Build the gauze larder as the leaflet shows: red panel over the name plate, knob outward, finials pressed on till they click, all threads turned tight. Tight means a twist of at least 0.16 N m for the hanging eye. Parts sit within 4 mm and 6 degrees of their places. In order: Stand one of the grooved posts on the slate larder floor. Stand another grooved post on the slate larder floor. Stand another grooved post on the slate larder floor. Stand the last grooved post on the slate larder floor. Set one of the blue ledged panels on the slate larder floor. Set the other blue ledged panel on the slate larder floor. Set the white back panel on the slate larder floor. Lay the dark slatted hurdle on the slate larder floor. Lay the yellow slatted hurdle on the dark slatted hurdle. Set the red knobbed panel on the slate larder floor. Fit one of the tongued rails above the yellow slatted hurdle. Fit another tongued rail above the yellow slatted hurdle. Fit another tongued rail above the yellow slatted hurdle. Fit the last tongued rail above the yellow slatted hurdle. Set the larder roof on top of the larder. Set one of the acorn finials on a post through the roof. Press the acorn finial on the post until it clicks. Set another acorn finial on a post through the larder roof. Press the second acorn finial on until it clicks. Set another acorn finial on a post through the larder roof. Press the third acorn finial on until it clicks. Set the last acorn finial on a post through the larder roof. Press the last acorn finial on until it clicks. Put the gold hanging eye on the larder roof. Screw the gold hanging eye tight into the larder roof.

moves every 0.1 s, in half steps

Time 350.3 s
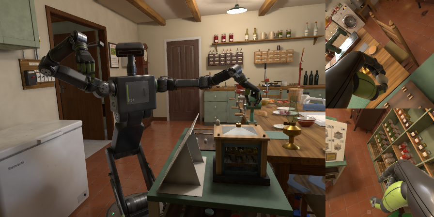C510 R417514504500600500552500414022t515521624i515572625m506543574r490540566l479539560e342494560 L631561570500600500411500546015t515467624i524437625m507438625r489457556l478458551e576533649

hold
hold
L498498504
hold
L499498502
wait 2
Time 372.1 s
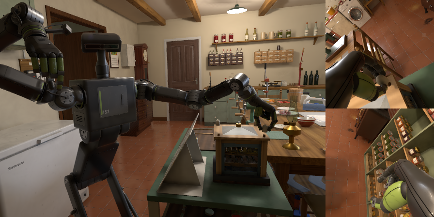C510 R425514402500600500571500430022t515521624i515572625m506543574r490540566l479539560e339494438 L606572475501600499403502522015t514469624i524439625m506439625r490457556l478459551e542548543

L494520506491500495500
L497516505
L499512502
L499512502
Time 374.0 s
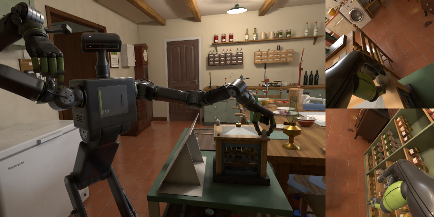C510 R425514402500600500571500430022t515521624i515572625m506543574r490540566l479539560e339494438 L605577476503600496403504522015t514468623i524439625m506439625r490457556l478459551e543549549

Le508470511
Le507466513
hold
Le503484504
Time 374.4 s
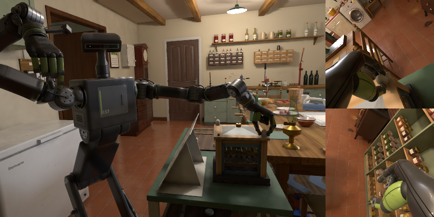C510 R425514402500600500571500430022t515521624i515572625m506543574r490540566l479539560e339494438 L605577476503600496403504522015t514468623i524439625m506439625r490457556l478459551e544543552

hold
hold
hold
Lt501494499i499504499m500502500
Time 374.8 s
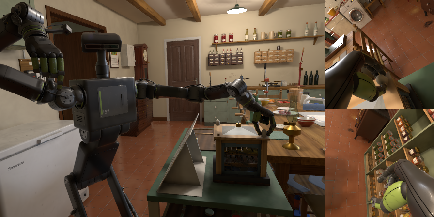C510 R425514402500600500571500430022t515521624i515572625m506543574r490540566l479539560e339494438 L605577476503600496403504522015t514468623i524439625m506439625r490457556l478459551e544542552

Lt500499500i500501500m500501500
Lt500502500i500498500m500499500
Lt500503500i500496500m500496500
Lt500506500i500493500m500492500r500500501l500500501
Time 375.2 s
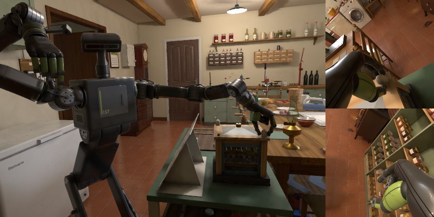C510 R425514402500600500571500430022t515521624i515572625m506543574r490540566l479539560e339494438 L605577476503600496403504522021t514471624i524435626m506436626r490457556l478459551e544542552

Lt500506501i500493500m500492500r500500503l500500503
Lt501504501i500496500m500496500r500501503l500501503
Lr500502506l501502505
Lr500501504
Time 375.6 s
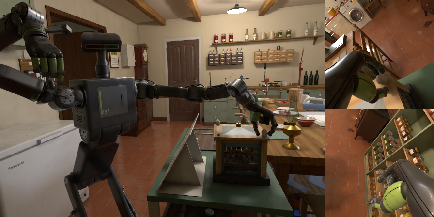C510 R425514402500600500571500430022t515521624i515572625m506543574r490540566l479539560e339494438 L605577476503600496403504522031t515476625i524430626m506430626r490459560l478460555e544542552

Lr500500504l500500503
Lr500500502l500500502
Lr500500502l500500502
L499492502r500500502l501501502
L499476502r500500502
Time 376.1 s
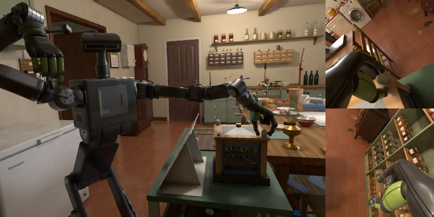C510 R425514402500600500571500430022t515521624i515572625m506543574r490540566l479539560e339494438 L605577476503600496403504522031t515476625i524430626m506430626r490459565l478461559e544542552

L499462502r500501501
L498458504r500501501
L498466504
L499480502
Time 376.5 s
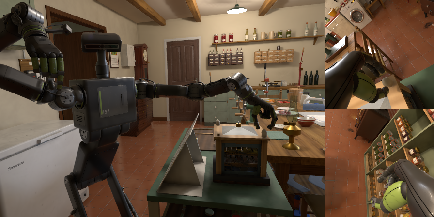C510 R425514402500600500571500430022t515521624i515572625m506543574r490540566l479539560e339494438 L605570476503600496403504522031t515476625i524430626m506430626r490460566l479461560e545539551

hold
hold
hold
L498500504t500496500i500503500m500503500
L498502504t500494500i500506500m500506500
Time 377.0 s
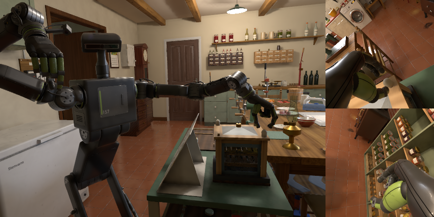C510 R425514402500600500571500430022t515521624i515572625m506543574r490540566l479539560e339494438 L605569476503600496403504522030t515475625i524431626m506431626r490460566l479461560e545538551

Lt500494500
Lt500494500i500506500m500506500
Lt500495500i500506500m500506500
Lt500495500i500506500m500506500
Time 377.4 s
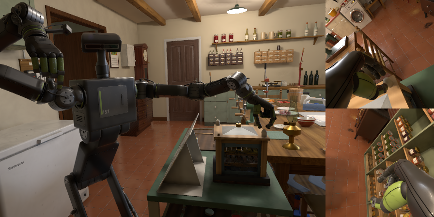C510 R425514402500600500571500430022t515521624i515572625m506543574r490540566l479539560e339494438 L605569476503600496403504522015t515468625i524438626m506439626r490460566l479461560e545539551

Lt500495500i500506500m500506500
Lt500494500i500506500m500506500
Lt500494500i500506500m500506500
Lt500494499i500506499m500505499
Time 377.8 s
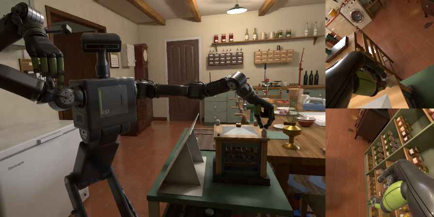C510 R425514402500600500571500430022t515521624i515572625m506543574r490540566l479539560e339494438 L605569476503600496403504522001t515461625i524445626m506446626r490460566l479461560e545539551

L499506502t500495498
L499514502t501485494i498508497m500508496r500500498l500500498
L499520502t503474488i496513494m499513493r500500497l500500497
L499518502t503472486i496514493m499513492r500500497l501500497
